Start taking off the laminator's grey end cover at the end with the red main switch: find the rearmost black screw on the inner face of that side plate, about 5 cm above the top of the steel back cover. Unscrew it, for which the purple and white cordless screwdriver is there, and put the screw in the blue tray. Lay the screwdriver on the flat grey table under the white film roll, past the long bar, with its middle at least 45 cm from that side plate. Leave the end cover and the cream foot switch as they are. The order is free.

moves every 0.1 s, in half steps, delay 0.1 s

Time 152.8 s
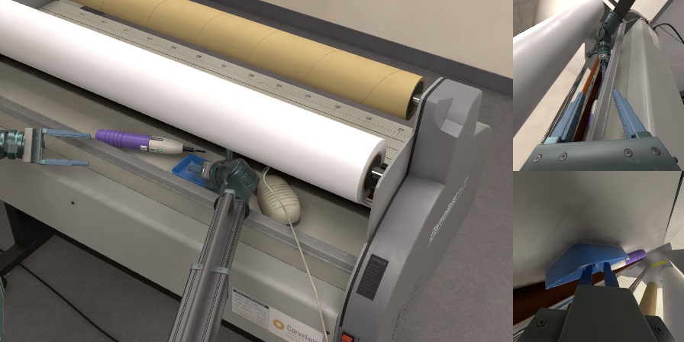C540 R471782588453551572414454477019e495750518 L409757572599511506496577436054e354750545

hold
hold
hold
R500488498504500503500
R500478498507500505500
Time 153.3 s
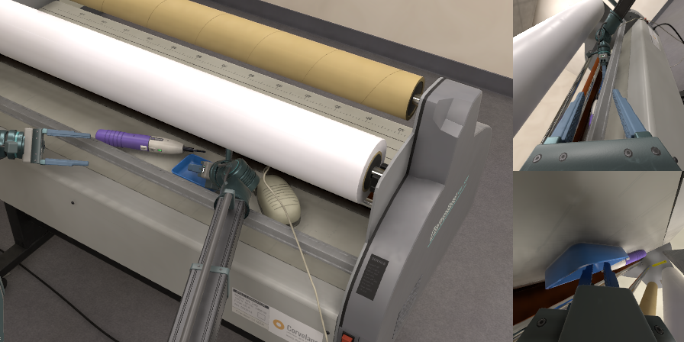C540 R470782588453550573415453476019e495750518 L409757572599511506496577436054e354750545

R499466496510502512500
R497454495512502521500
R496450491508504532500
R494448487500504539500
R491448484497504546500
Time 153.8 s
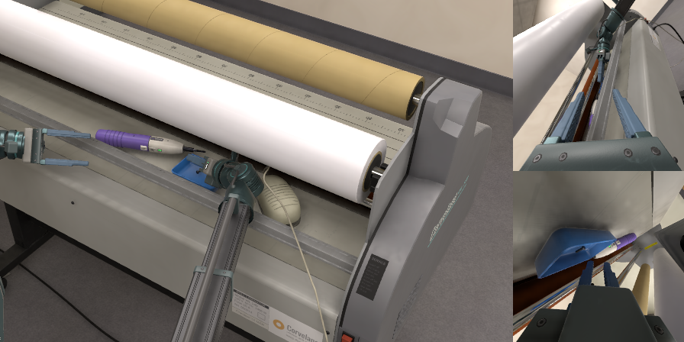C540 R469771587445534577427436476019e499750514 L409757572599511506496577436054e354750545

R491448484492506549500
R491446484492506549500
R491446482492506549500
R493444482492506549500
R493446482492506549500
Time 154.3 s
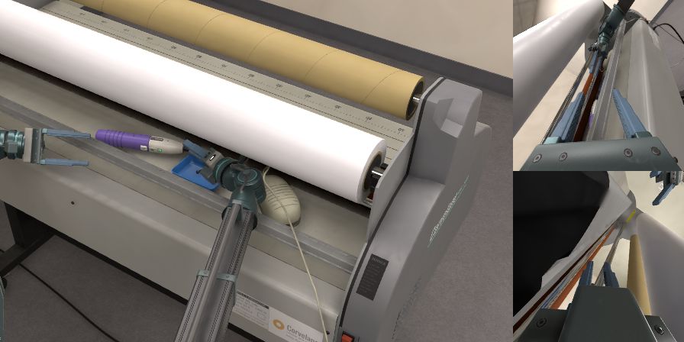C540 R467759583439515578458410484019e500750510 L409757572599511506496577436054e354750545

R492452478493504544500
R485460471495504534500
R478478457502504513500
R468498443506504491500
R462512433509502473500
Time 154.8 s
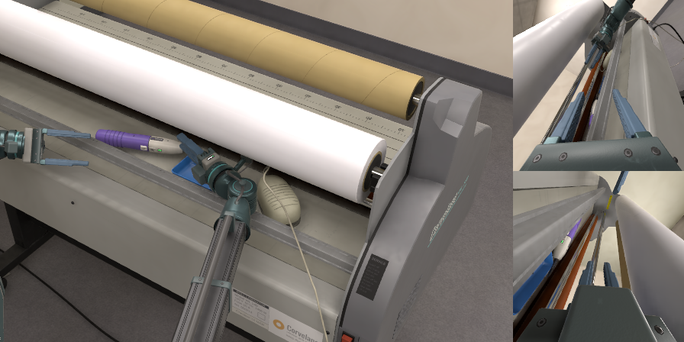C540 R463751575441501580483402489019e496750502 L409757572599511506496577436054e354750545

R462520433511502465500
R473516450510502471500
R482510466505500483500
R491504484502500492500
hold
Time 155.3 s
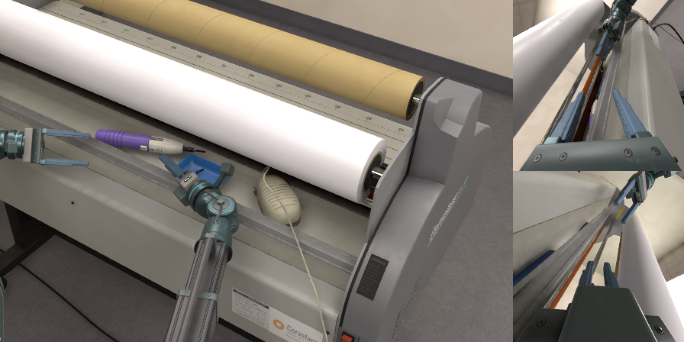C540 R455756562443508582461409482019e487750487 L409757572599511506496577436054e354750545

hold
hold
hold
R501496496
hold
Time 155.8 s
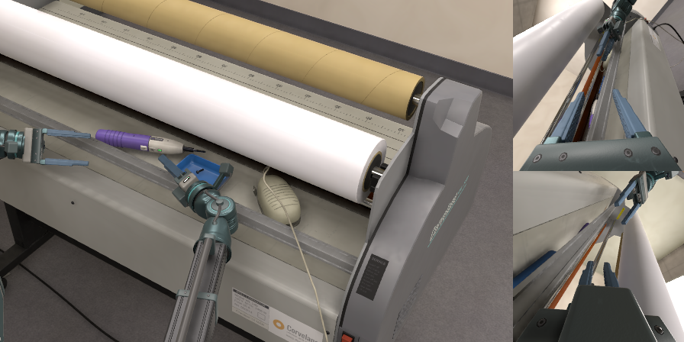C540 R455756562443509582461410482019e487750486 L409757572599511506496577436054e354750545

hold
hold
hold
hold
hold
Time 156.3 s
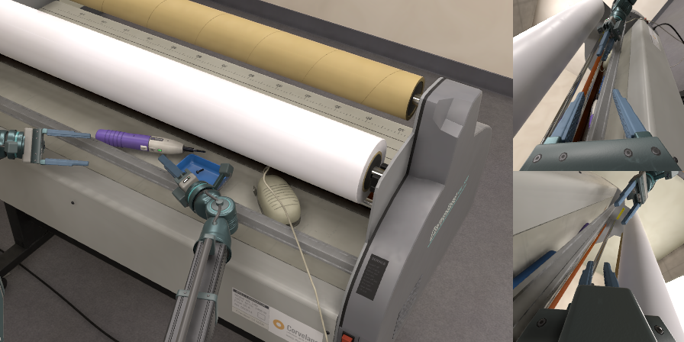C540 R455756562443509582461410483019e487750486 L409757572599511506496577436054e354750545

done
